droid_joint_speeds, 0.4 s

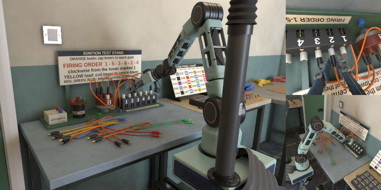R joints 20 19 4 115 100 30 -124, 660 -32 119, 79 30 -53, -36 93 0, 20. Torso joints 164. Base. Camera -398 655 387, 79 -57 -23, -58 -81 2

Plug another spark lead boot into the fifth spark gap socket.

[0.03, -0.12, -0.02, 0.06, -0.13, 0.03, 0.13, 0.83, 0.000, 0.000, 0.000, 0.000]
